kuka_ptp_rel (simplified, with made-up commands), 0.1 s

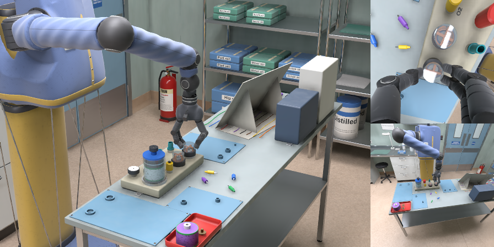R joints 101 15 -115 106 -66 4 -14, 678 33 60, 0 0 -100, -97 -24 0, 38, tips 0 -30 176, 15 31 178, -15 30 178. Torso joints 791. Base. Camera 1767 -1875 1052, -46 80 -38, 87 50 0

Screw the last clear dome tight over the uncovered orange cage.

PTP_REL {A1 -0.90, A2 0.42, A3 1.14, A4 -0.09, A5 -1.07, A6 -0.52, A7 10.35}
GRIP(23.9)
